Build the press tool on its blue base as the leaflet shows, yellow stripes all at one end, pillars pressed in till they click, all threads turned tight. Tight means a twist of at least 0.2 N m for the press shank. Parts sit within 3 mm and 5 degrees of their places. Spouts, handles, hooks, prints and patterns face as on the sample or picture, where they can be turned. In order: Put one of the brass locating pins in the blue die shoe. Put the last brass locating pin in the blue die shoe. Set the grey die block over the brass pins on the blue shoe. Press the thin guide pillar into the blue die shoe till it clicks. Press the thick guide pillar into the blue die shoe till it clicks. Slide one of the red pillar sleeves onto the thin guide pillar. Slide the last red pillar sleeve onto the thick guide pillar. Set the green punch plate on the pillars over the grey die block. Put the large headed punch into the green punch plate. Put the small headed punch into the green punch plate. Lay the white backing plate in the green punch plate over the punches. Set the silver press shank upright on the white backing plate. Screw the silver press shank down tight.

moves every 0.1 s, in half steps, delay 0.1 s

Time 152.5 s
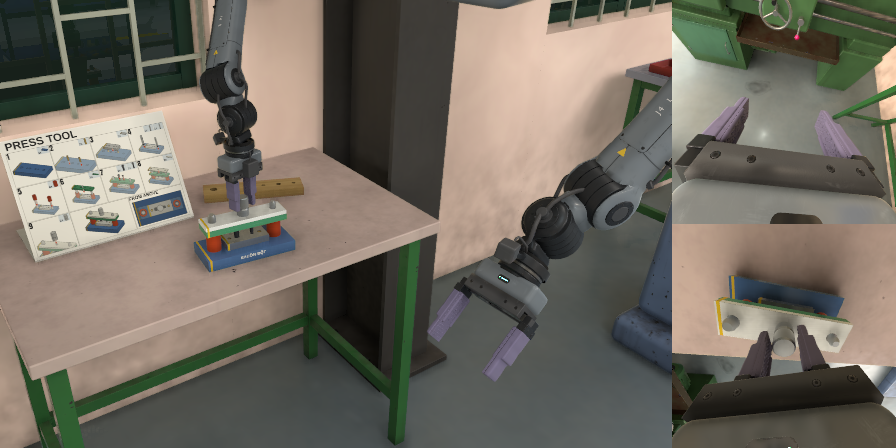C529 R448684606500600499548501588038e444558657 L544651433441567456440500580094e633544468

R500500497500390500500
R500500500499392501500e489488485
R499500501499392501500
R500500500500392500500
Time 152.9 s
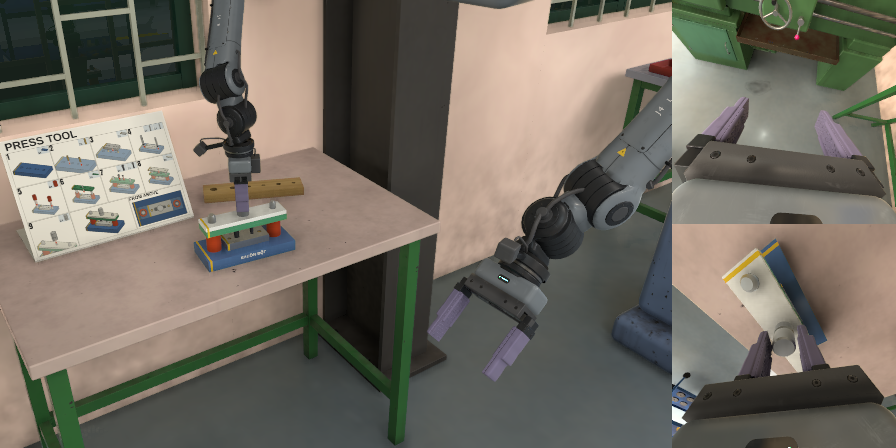C529 R448684606500600499467501594038e442556655 L544651433441567456440500580094e633544468

R500500500501390501500
R500500500499392501500
R500500500499392501500e489488485
R500500500500392500500
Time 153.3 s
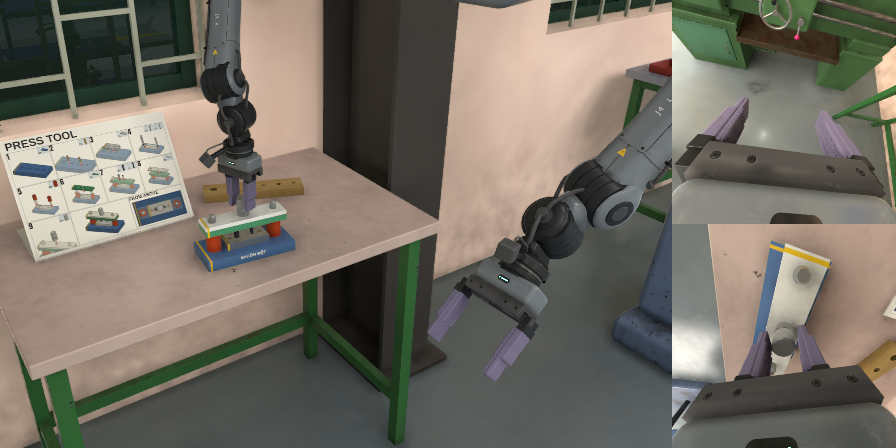C529 R448684606500600499408501539038e440554652 L544651433441567456440500580094e633544468

R501500499500390500500
R500500500499392501500
R500500500499392501478
R500500500501390501500e489484476
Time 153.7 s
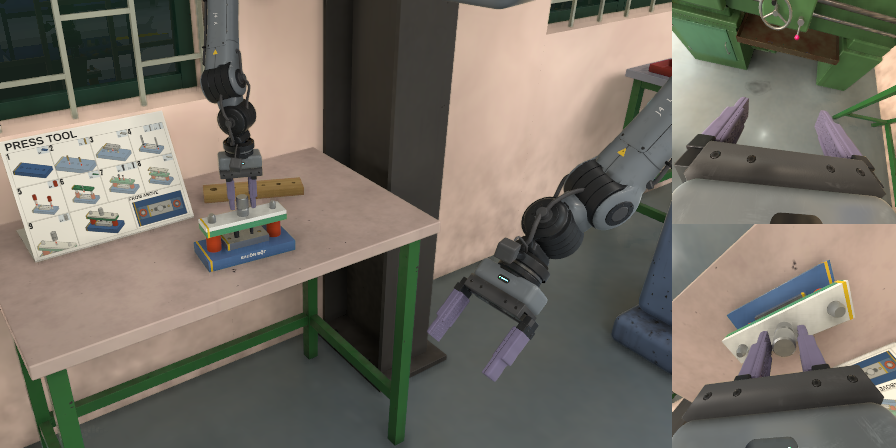C529 R448684606500600499409500458038e439552648 L544651433441567456440500580094e633544468

R500500500501398501500
R499500499500438500500
hold
hold
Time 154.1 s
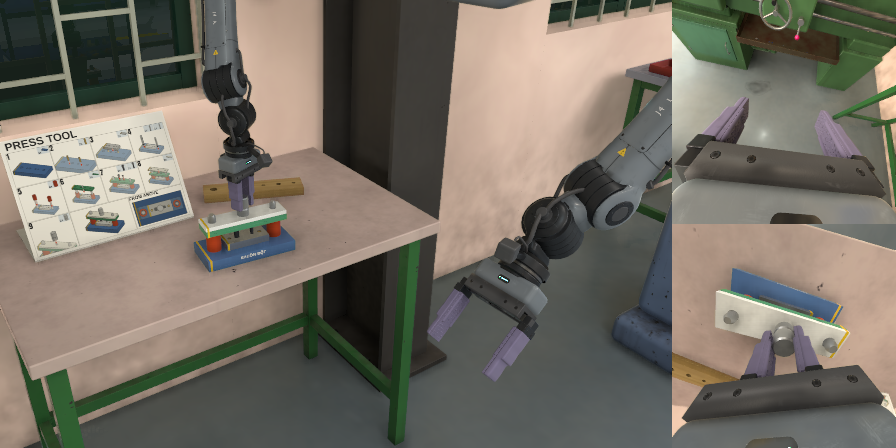C529 R448684606500600499449499414028e437550645 L544651433441567456440500580094e633544468

hold
R500500500500546500500
R500500500500592500500
R500500500499608499500
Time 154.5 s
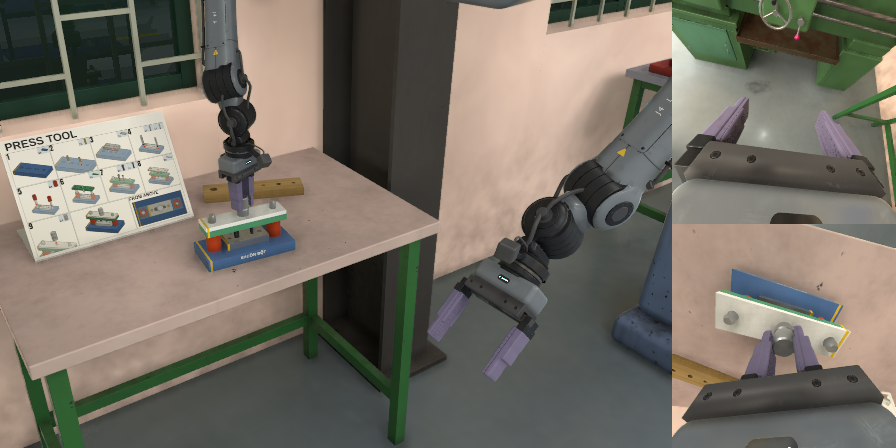C529 R448684606500600499430499429028e438551647 L544651433441567456440500580094e633544468

R500500500499610499500
R500500500500610497500
R500500500500608497500e508510512
R500500500500608497500
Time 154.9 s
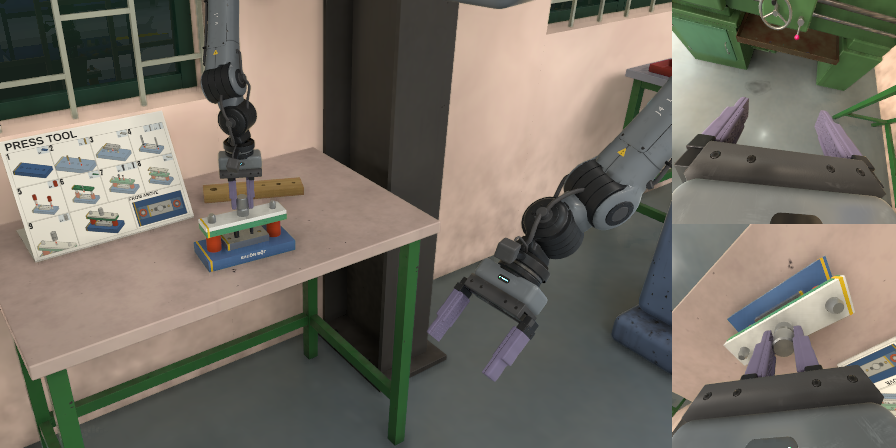C529 R448684606500600499400500505028e440554651 L544651433441567456440500580094e633544468

R500500500499604499500
R500500500499578499500
R500500500499550499500
R500500500499538499500
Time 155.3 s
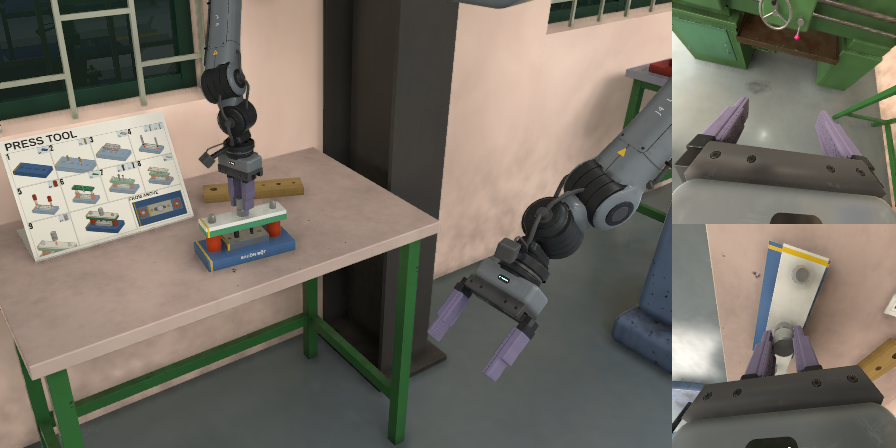C529 R448684606500600500425500566028e442556653 L544651433441567456440500580094e633544468

R500500500499536499500
R500500500499536499500
R500500500499540499500e500500500
R500500500499566499500
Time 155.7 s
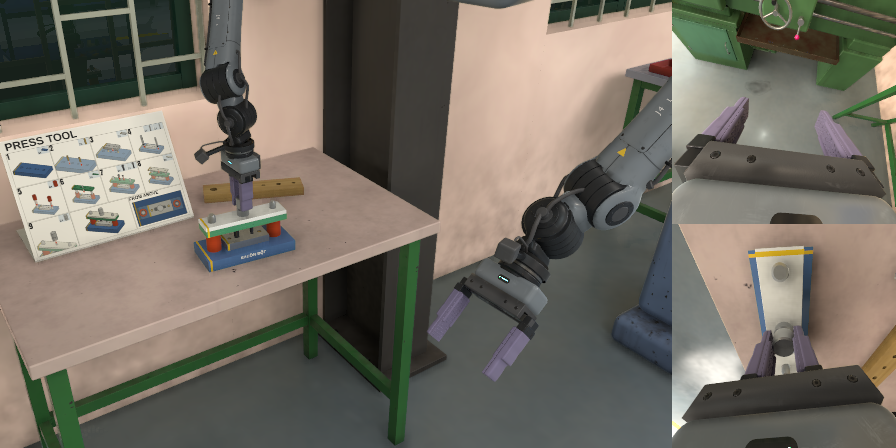C529 R448684606500600500447500585028e442556654 L544651433441567456440500580094e633544468

R500500500499594499500
R500500500499606499500
R500500500499608499500
R500500500499608499500
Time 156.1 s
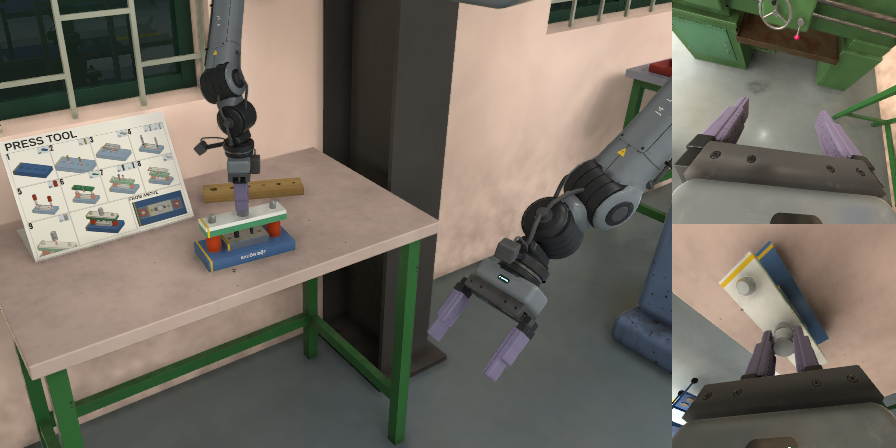C529 R448684606500600500514500599028e444558657 L544651433441567456440500580094e633544468

R500500500499610499500
R500500500499610499500e507506510
R500500500500608500500
R501500499500608500500
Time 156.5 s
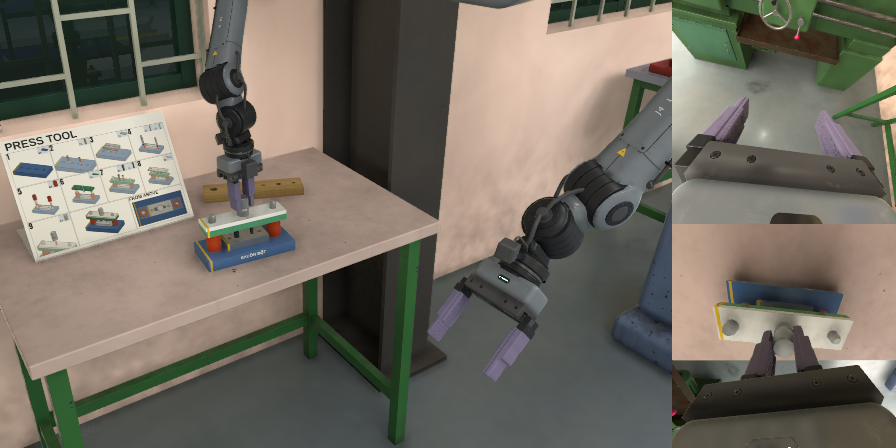C529 R448684606501600500577500564028e446560658 L544651433441567456440500580094e633544468

R500500500497610500500
R500500500497610500500
R500500500499608501500e507506510
R500500500499608501500
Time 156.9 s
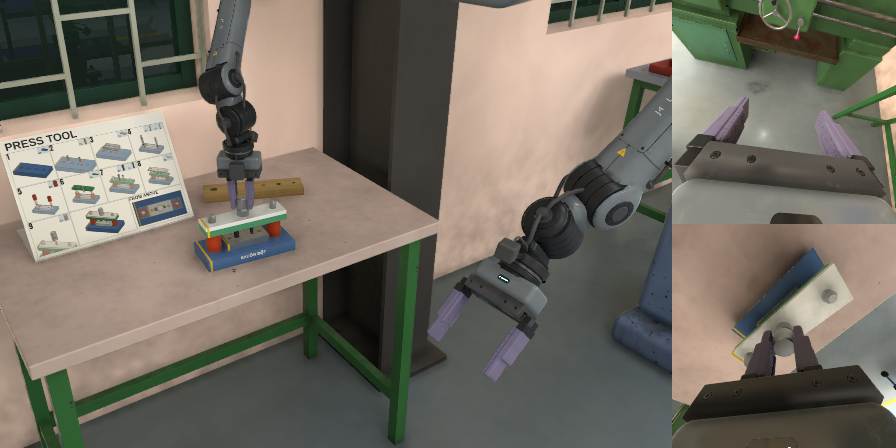C529 R448684606501600500597499475028e448563661 L544651433441567456440500580094e633544468

R500500500499604501500
R500500500499578501500
R500500500500492500500
hold
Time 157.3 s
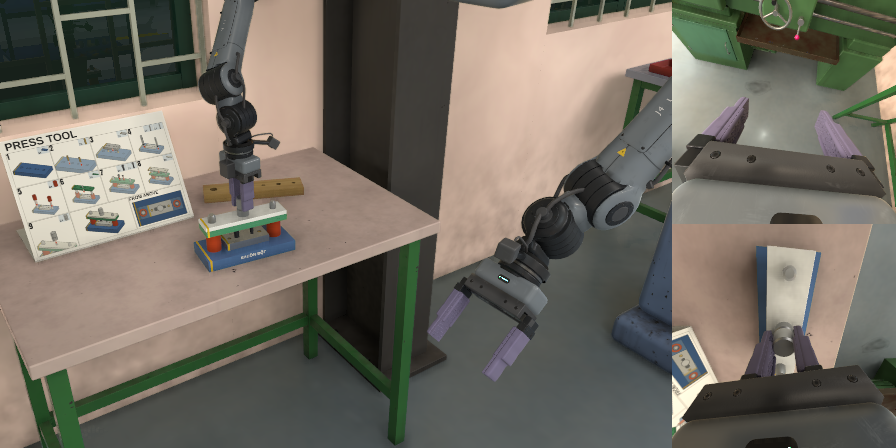C529 R448684606500600499568499426028e450564662 L544651433441567456440500580094e633544468

hold
hold
hold
R500500500500522500500
R500500500500550500500
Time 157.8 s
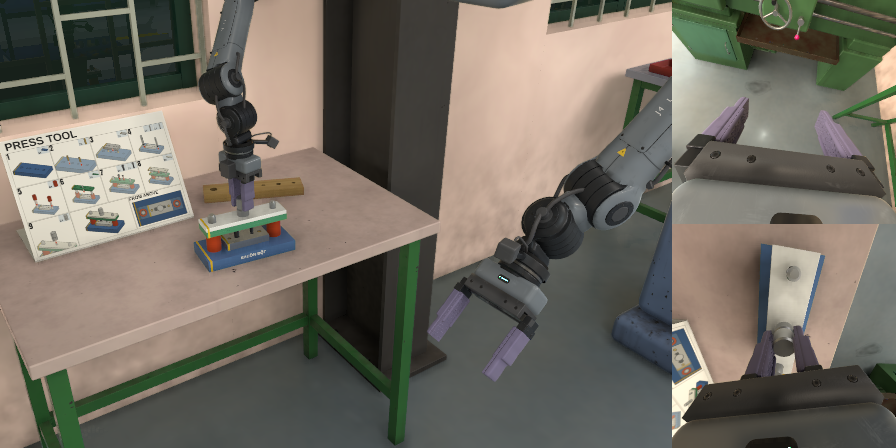C529 R448684606500600500573500432028e450564662 L544651433441567456440500580094e633544468

R500500500501566499500
R500500500501568499500
R500500500500546500500
hold
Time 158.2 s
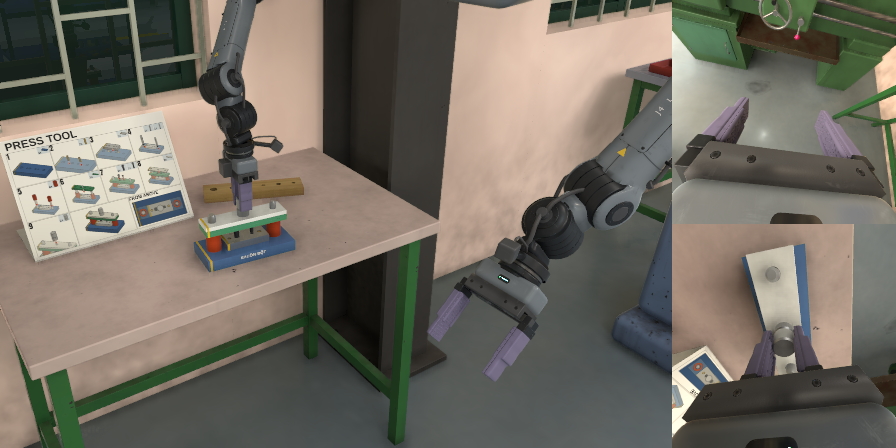C529 R448684606501600500542500409028e451565663 L544651433441567456440500580094e633544468

hold
R500500500500512500515
hold
hold
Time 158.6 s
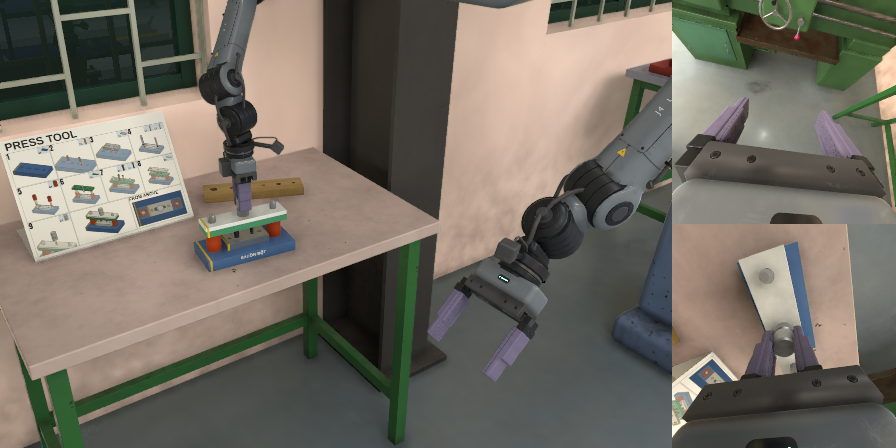C529 R448684606500600500540500408032e451565663 L544651433441567456440500580094e633544468

hold
R500498500500506500537
R500478500
R501456501
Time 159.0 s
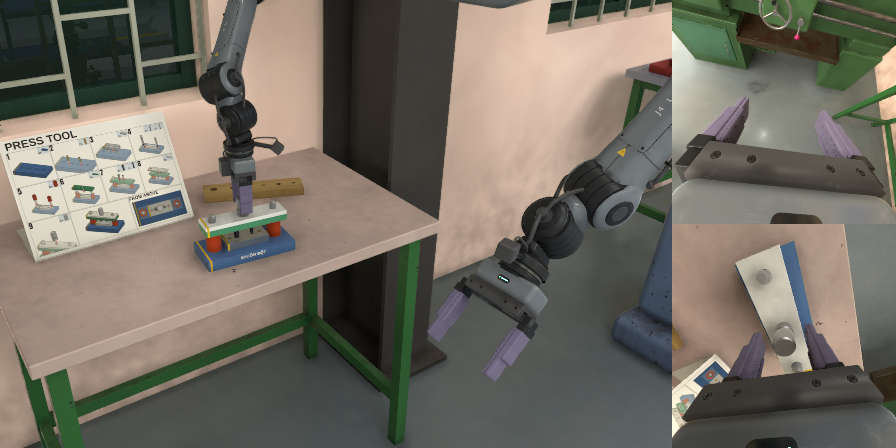C529 R448683606500600500536500407064e451565663 L544651433441567456440500580094e633544468

R514438508
R535428513e488452527
R555432520
R565442524
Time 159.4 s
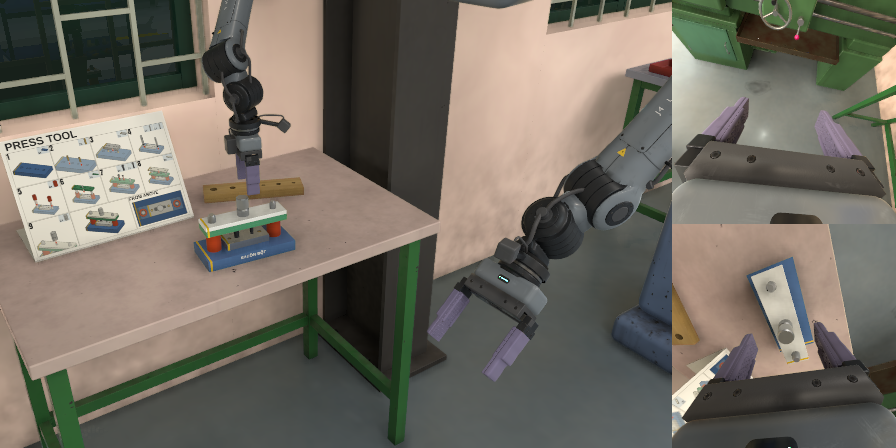C529 R453669608500600500535500406080e449557668 L544651433440567456440500580094e633544468

R558458520
R540470515
R520484508
hold
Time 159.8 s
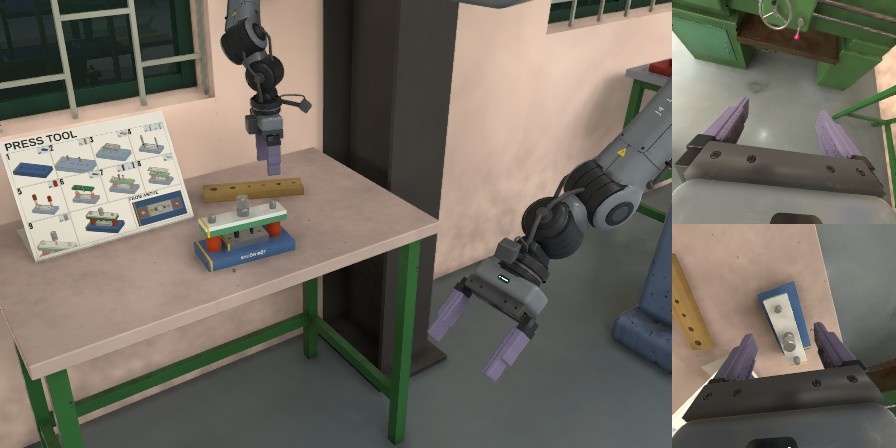C529 R464660612500600500535500406080e449550674 L544651433440567456440500580094e633544468

hold
hold
hold
hold
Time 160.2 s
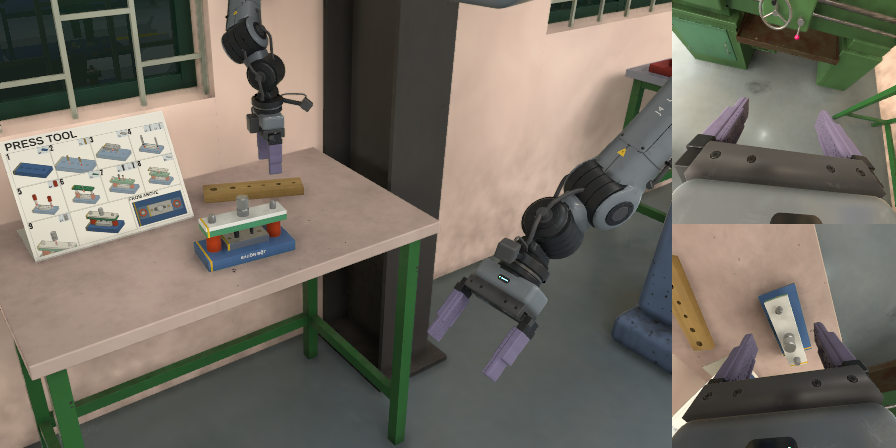C529 R464660612500600500535500406080e449550674 L544651433441567456440500580094e633544468

hold
hold
hold
hold
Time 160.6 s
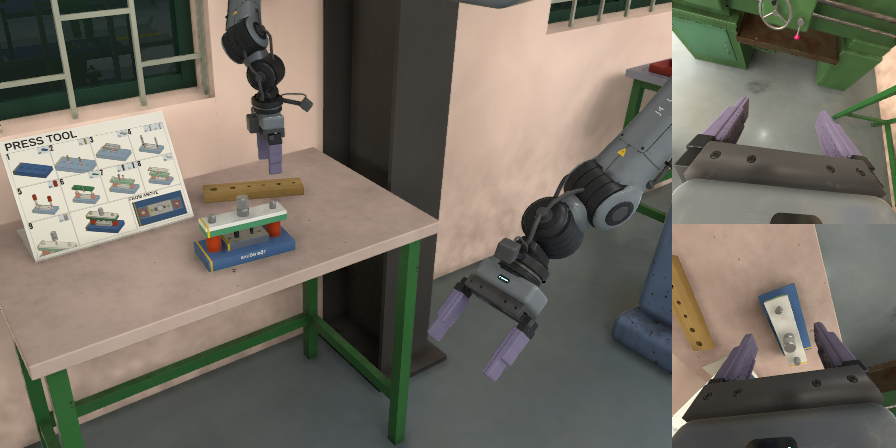C529 R464660612500600500535500406080e449550674 L544651433441567456440500580094e633544468

done
